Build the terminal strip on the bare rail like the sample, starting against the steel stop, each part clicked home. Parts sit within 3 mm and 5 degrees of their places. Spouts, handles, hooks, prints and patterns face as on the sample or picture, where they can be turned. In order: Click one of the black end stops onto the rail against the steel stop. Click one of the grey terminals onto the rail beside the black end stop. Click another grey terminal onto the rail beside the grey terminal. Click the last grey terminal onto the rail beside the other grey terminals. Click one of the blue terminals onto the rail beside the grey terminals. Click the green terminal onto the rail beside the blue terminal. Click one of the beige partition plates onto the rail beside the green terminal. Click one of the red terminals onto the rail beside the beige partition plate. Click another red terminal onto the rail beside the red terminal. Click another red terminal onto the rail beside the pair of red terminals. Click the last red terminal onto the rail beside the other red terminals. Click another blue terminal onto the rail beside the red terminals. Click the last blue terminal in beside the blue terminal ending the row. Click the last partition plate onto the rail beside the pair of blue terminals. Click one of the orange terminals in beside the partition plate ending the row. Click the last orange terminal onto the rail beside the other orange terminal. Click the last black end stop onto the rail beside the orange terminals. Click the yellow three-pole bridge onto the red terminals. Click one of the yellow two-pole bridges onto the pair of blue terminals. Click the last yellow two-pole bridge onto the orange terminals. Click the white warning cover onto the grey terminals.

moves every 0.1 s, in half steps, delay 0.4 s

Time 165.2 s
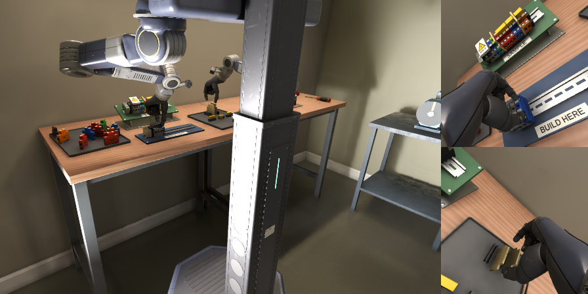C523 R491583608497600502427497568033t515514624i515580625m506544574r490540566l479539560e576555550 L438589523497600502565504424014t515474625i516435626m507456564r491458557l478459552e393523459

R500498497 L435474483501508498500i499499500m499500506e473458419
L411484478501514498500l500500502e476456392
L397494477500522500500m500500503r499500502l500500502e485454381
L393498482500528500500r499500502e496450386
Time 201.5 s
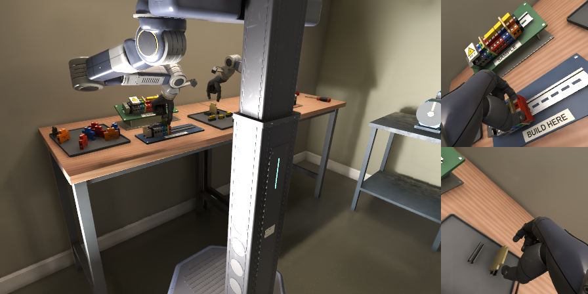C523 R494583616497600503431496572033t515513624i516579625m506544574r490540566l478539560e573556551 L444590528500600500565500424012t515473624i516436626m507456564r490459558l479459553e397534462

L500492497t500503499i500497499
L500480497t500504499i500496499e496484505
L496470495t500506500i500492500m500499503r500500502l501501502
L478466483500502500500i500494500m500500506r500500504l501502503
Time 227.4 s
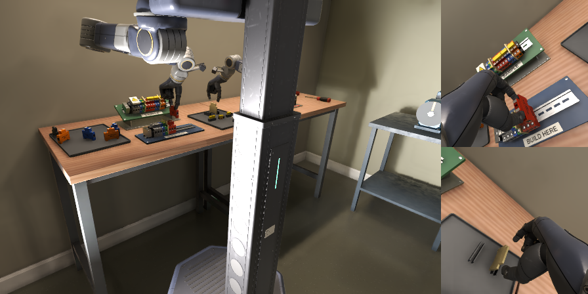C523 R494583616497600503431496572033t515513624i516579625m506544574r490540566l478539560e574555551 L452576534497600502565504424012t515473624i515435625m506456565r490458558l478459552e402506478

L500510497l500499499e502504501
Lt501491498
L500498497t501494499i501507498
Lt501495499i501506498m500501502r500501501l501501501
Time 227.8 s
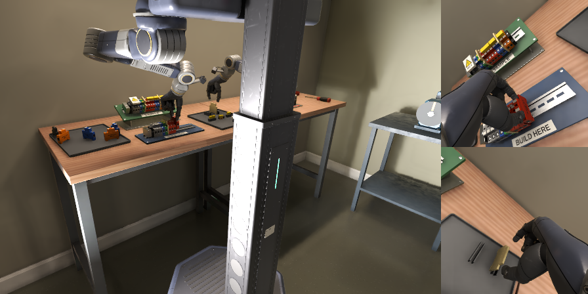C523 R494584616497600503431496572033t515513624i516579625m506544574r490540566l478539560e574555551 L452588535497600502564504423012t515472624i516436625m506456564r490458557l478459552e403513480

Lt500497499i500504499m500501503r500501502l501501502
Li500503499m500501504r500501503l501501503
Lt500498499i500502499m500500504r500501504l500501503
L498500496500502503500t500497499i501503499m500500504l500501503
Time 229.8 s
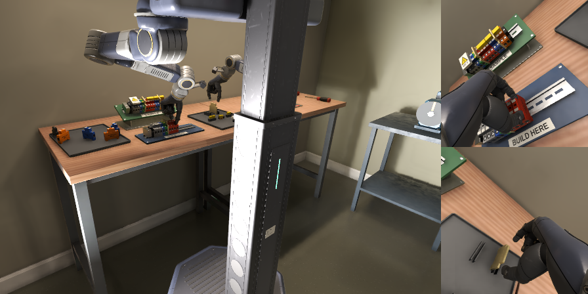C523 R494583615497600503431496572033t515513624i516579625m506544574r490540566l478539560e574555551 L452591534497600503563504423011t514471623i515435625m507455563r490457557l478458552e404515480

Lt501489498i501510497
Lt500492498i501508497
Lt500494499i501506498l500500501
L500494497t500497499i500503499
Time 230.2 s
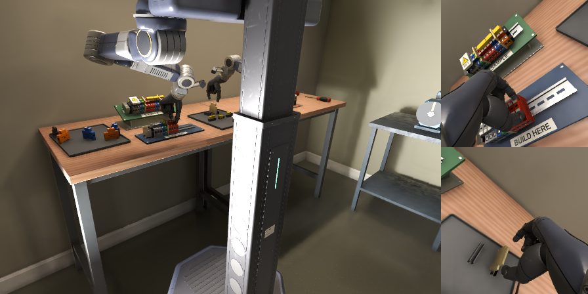C523 R494583616497600503431496572033t515513624i516579625m506544574r490540566l478539560e574555551 L451591534496600502564504423011t515472624i516437625m507455563r490457556l478458551e403515480

Lt500499500i500501500l500500499
L500492497t500501500i500499500l500500499
L500492497t500502500i500498500
L500486497t500504500i500497500e500490500
L500476497t500506500i500493500m500501503r500501502l501501502e497478500
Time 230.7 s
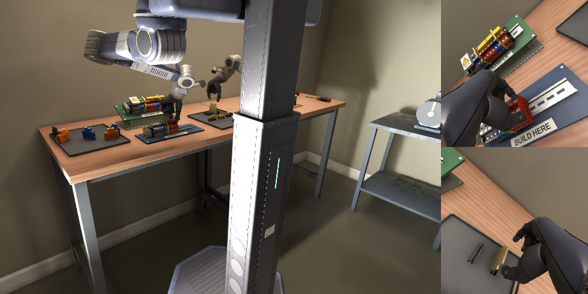C523 R494583616497600503431496572033t515513624i516579625m506544574r490540566l478539560e574555551 L451590534496600502564504423013t515473624i515436625m507455563r490457556l478458551e403515480

L488470493t500504500m500501506r500502506l501501503
L471468485m500500506r500501504l501502506
L445470476500498500500m500500506r500503504l501502504
L424482465m500500505r500502504l500500502e455476423
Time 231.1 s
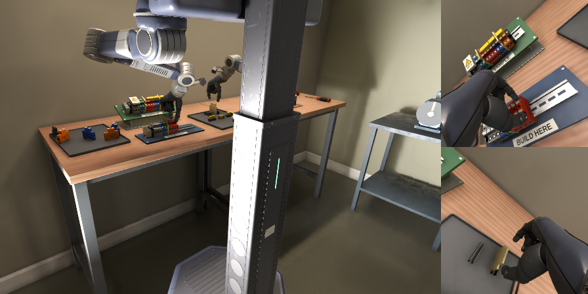C523 R494583616497600503431496572033t515513624i516579625m506544574r490540566l478539560e574555551 L451587534496600502564505423018t515476624i515433626m507455563r490457556l478458550e403514480

L411492462501496498500m500501504l500500502e455472411
L406498462501494498500e460474404
L406500462501494498500r500500502e470476404
L406500462500494500500l500500502
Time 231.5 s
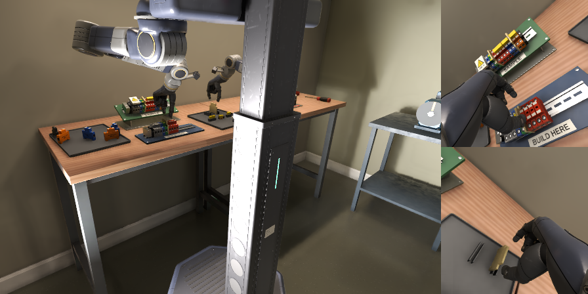C523 R494583616497600503431496572033t515513624i516579625m506544574r490540566l478539560e574555551 L443581531496600502564505423023t515479624i515427626m507456571r490460562l479461556e398509473

L405498463500494500500
L404498468501492498500r500499501e493478417
L407498480501494498500
L411500498500496500500
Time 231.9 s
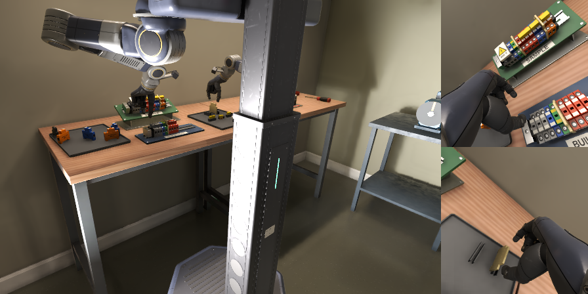C523 R494583616497600503431496572033t515513624i516579625m506544574r490540566l478539560e574555551 L422581523497600503567504426023t515479624i515427626m507457574r490460565l478461558e390503453

L426506509500496500500
L443514512
L467518507
L486518502502498501500e500510510
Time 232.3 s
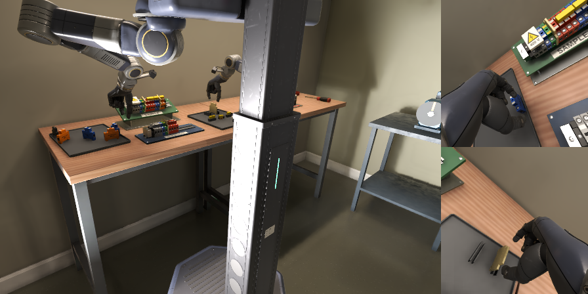C523 R494583616497600503431496572033t515513624i516579625m506544574r490540566l478539560e574555551 L404581518497600503570504429023t515479624i515427626m507457574r490460566l478461559e388498435

L497512500e500508510
hold
L501500498500500500500
hold
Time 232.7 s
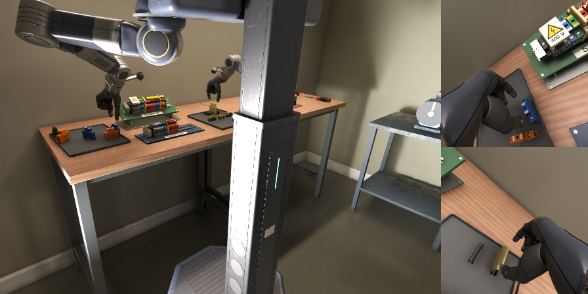C523 R494583616497600503431496572033t515513624i516579625m506544574r490540566l478539560e574555551 L391584520498600502572503430023t515479624i515427626m507457574r490460566l478461559e387500432

hold
L502506497
L504516498
L503524500
L501528498t500496500i500505500
L501522498t500495500
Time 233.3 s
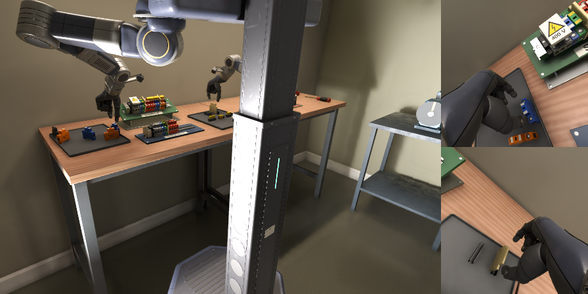C523 R494583616497600503431496572033t515513624i516579625m506544574r490540566l478539560e574555551 L390585520497600503572504431023t515479624i515427626m507457574r490460566l478461559e387500433

L501514498t500495500i500506500
Lt500495500i500505500
Lt500498499i500503499
Lt500491498i501510498m500500499r500500498l501500499
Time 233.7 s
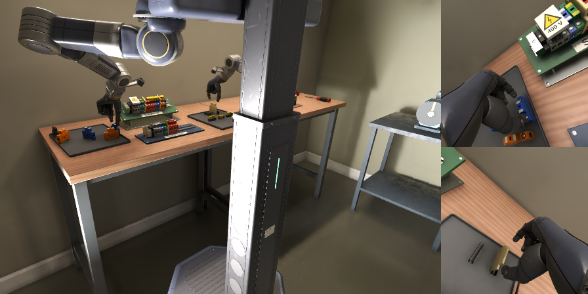C523 R494583616497600503431496572033t515513624i516579625m506544574r490540566l478539560e574555551 L391590520497600503572504431021t515479624i515428626m507457574r490460566l478461559e387505433

Lt501484496i502517495m500500497r500500497l501500497
Lt502479494i503521493
L501488498i503519493m500500497r500500497
L501472498t502482495i503517495m500500497r500500497l500500498e502474504
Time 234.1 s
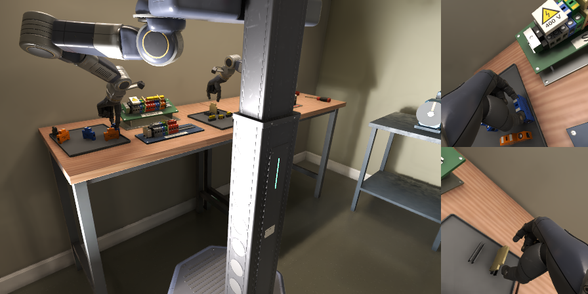C523 R494583616497600503431496572033t515513624i516579625m506544574r490540566l478539560e574555551 L391592520497600503572504431013t515473624i515434626m507457574r490460566l478461559e387506433

L501446498t501486496i502514496m500500497l500500498e504452501
L504424498t501488497i502511497m500500497r499500497l500499498
L512414494498500499500t501491498i501509498m500500497l501499498
L526420489t501493498i501506498m500500497r500499497l500499498e506468479
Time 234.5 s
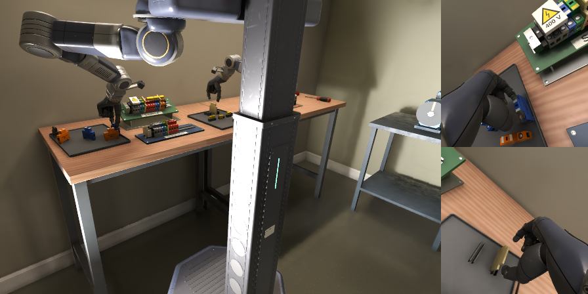C523 R494583616497600503431496572033t515513624i516579625m506544574r490540566l478539560e574555551 L391591520497600503572504431010t515472624i515436625m507457571r491460563l479460556e387506433

L548446483500502500500t500495499i500505499m500499498r500499498e502494487
L569474485500504500500t500496499i500504499m500499500r500498499e499498504
L588490499500504500500m500499502r500499501l500500501e499504542
L601496516500506500500t500497500m499500503r500500502l500501502e500506570
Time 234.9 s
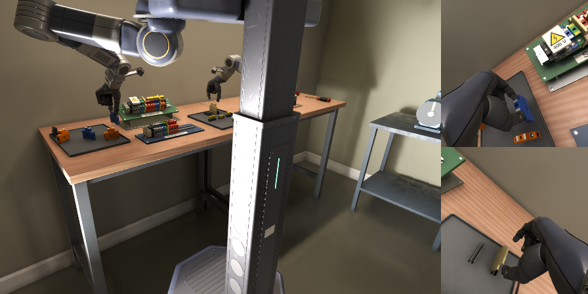C523 R494583616497600503431496572033t515513624i516579625m506544574r490540566l478539560e574555551 L392577520497600503572504431011t515472624i515436626m507457567r490460560l479460554e388494431

L605500530500506500500t500498500i500503499m499500503r500501503l501501503e504508594
L602500537500506500500m500500503r500501503e512514604
L601500539500506500500i500502499m500500503e519516607
L601500539500506500500r500500502l500500501e528514606
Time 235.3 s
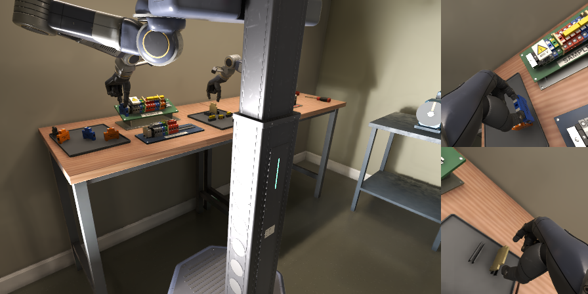C523 R494583615497600503431496572033t515513624i516579625m506544574r490540566l478539560e574555551 L406569518497600503571504429012t515472624i515435626m507456566r490458558l478459553e388493433

L601498539500506500500t501495499i501505499r500500501e539518607
L598500536498506499500t501491498i501508498m500500499r500500499l500500499e548516599
L584510531t501489497i502511497m500500497r500500497l500500498e550518586
L566520525e542524567
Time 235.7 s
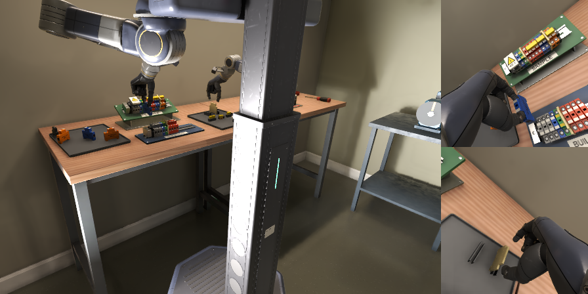C523 R494583616497600503431496572033t515513624i516579625m506544574r490540566l478539560e574555551 L428569526497600503567504426013t515473625i515435625m507456569r490459562l479460556e391496454

L539540515m500500497r500500497l501499498e527530543
L516562505i501511497m500500497r500499497l501499498e515536524
L504566498503502500500t501489497m500500497l500499498
L501558496t501488497i502512497l500499498
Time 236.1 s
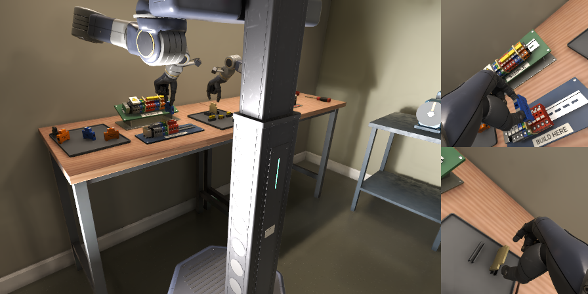C523 R494584616497600503431496572033t515513624i516579625m506544574r490540566l478539560e574555551 L449570534498600502564503424011t515472624i515435625m506456569r490459561l479460555e401499476

L500540497i502512497m500499498r499499498
L501524498t501489497l500499499
L500508497t500490497i501511497r499499499
Lt500491498i501509498
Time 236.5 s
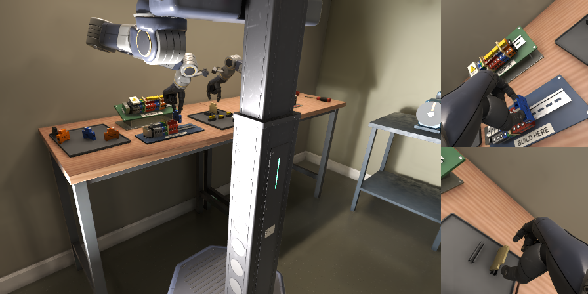C523 R494584616497600503431496572033t515513624i516579625m506544574r490540566l478539560e574555551 L454582536498600502564503423011t515472624i515436625m507456565r490458558l479459553e405507483

Lt500492498i501508498
Lt501493498
Lt501494499i501507499m500500501r500500501l500501501
Lt501495499i501506499m500500502
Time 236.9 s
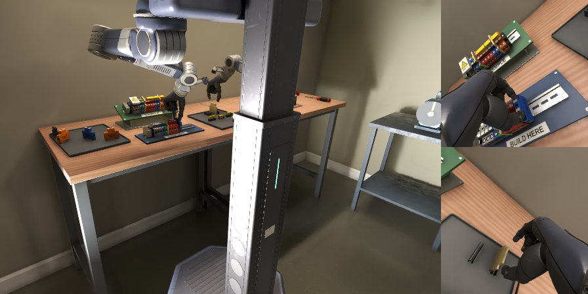C523 R494583616497600503431496572033t515513624i516579625m506544574r490540566l478539560e574555551 L455588536498600503564504423011t515472624i515436625m507455563r490458556l478458551e406511483

L500500497r500500502l501501502
Lt500496499i500504499m500500502r500501502
Li500503499m500501503r500501502l501501502
Lt500497500m500501504r500501503l501501502
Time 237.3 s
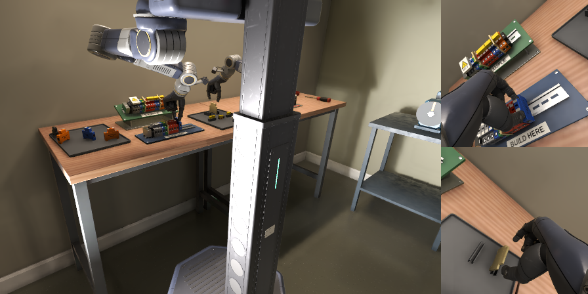C523 R494583616497600503431496572033t515513624i516579625m506544574r490540566l478539560e574555551 L454588536498600503564504423012t515472624i515435625m507455563r490457556l478458551e406511483

L500498497t500498500i500503499l500501502
Lm500500503r500500503l500500502
L498498496499498502500
L497500498499498504500i500502499l501500501
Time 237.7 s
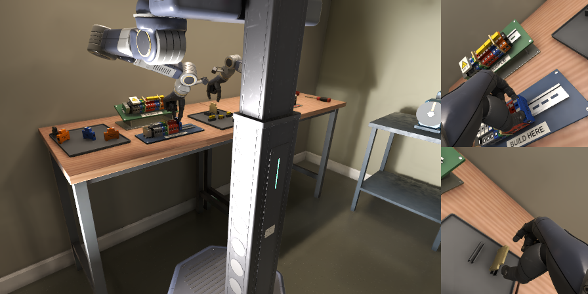C523 R494583616497600503431496572033t515513624i516579625m506544574r490540566l478539560e574555551 L454588536498600503564504423012t515473624i515435626m507456566r490458559l478459553e406511483

L497504498m500500501
L496506495t500496499i500503499r500501501
L496506495t501492498i501507499r500501500e500496500
L498508496t501488497i502511498m500500498r500500497l500499498
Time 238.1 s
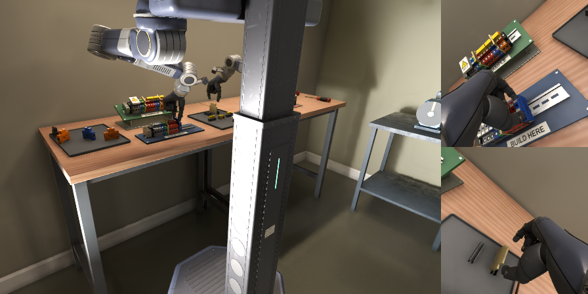C523 R494583616497600503431496572033t515513624i516579625m506544574r490540566l478539560e574555551 L454588536497600502564504423013t515473625i515435625m507457570r490459562l478460556e406511483

L500514497t501486496i502515496m500500497
L501522496t501488497i502513496m500500497l500499498
L498530496t501491498i501509498m500500497r500499497l500499498
L496540495t501493498i501507498m500500497l500499498
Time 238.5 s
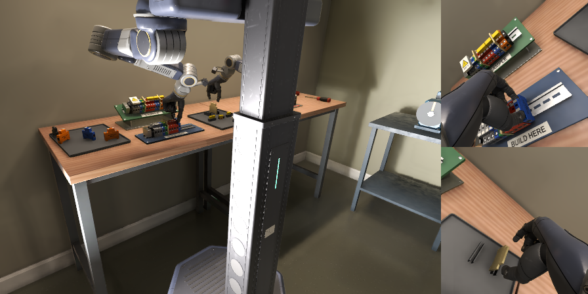C523 R494583616497600503431496572033t515513624i516579625m506544574r490540566l478539560e574555551 L453590536496600502564504424012t515472624i515435625m507457570r490459563l479460556e406511484

L495546496t501491499i501509498l500499498
L495546496t502489498i502513496m500499498r500499498
L495536496t502482496i503519494
L495520496t503480495i504521493m500499499e505500506
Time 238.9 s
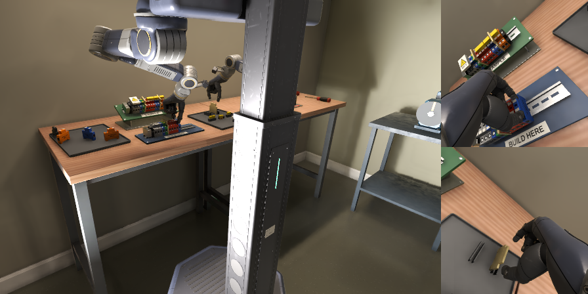C523 R494583615497600503431496572033t515513624i516579625m506544574r490540566l478539560e574555551 L454591536496600503564505423011t514472624i515436625m507457567r490459559l478459554e406513484

L495506496i504521493m500499499l501500499
L498494496
L498490496i502519493
Lt501483495i501516494
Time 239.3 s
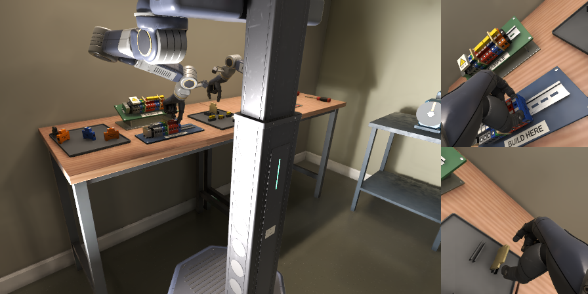C523 R494583615497600503431496572033t515513624i516579625m506544574r490540566l478539560e574555551 L454591536497600503564504423011t514471623i515435625m507456564r490457557l478458552e406513483

Lt500486496i501513496r500499499
Lt500489497i501509497
Lt500492498i501507498
L500494497t500496499i501504499
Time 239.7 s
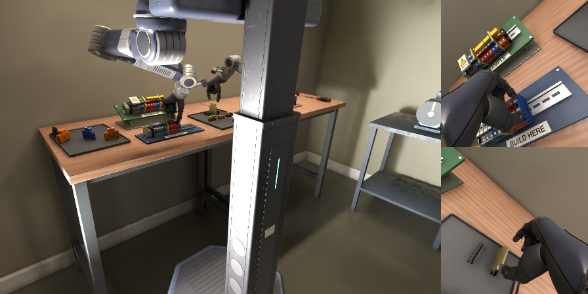C523 R494584616497600503431496572033t515513624i516579625m506544574r490540566l478539560e574555551 L453591536496600502564504424011t516472624i516437625m507455563r490457556l478458551e406512484

L500492497t500499500i500501500
L500492497t500501500i500499500
L500492497t500502500i500498500
L500486497t500503500i500497500
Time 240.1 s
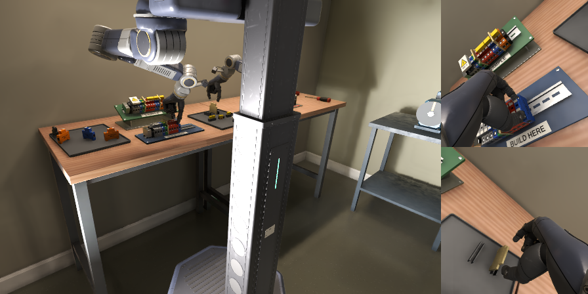C523 R494583616497600503431496572033t515513624i516579625m506544574r490540566l478539560e574555551 L453590536496600502564504423012t515472624i515436625m507455563r490457556l478458551e406512484

L500476497t500506500i500494500m500501503r500502502l500501501
L489470492t500504500i500494500m500501507r500501503l501503503
L466468485m499502507r500502507l500501504e474470468
L441472475500496500500m499500506r500501504l500501503e463468449
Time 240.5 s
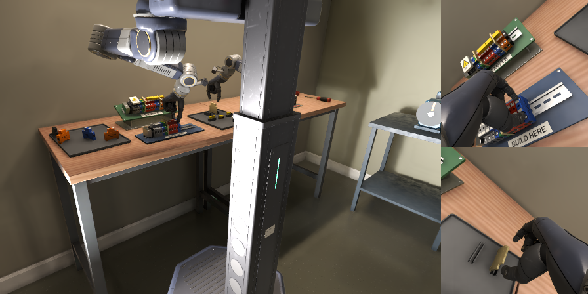C523 R494583616497600503431496572033t515513624i516579625m506544574r490540566l478539560e574555551 L453589536496600502564505424015t515475624i515434625m507455563r490457556l478458551e406511484

L420482467500492500500m500500504l500499504e453474429
L408492463500490500500m500500502r500500502l500501504e455476421
L403498462500488500500m500500502l501501504e460480417
L403498462501484498500r500500502e465484413
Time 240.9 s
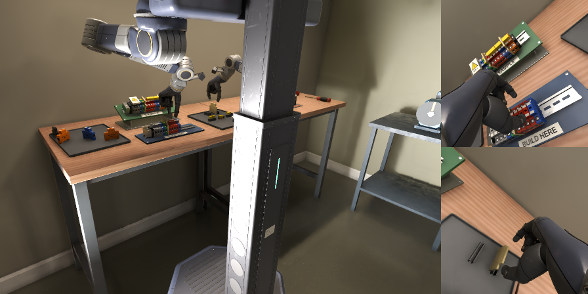C523 R494583616497600503431496572033t515513624i516579625m506544574r490540566l478539560e574555551 L448582534496600503565505424022t515479624i515428625m506457570r490459561l479460554e403507480

L405500460501480498500r500500502e475484421
L403500462500478500500m500500501r500500502
L403500462500476500500
L403500462500476500500e489490432
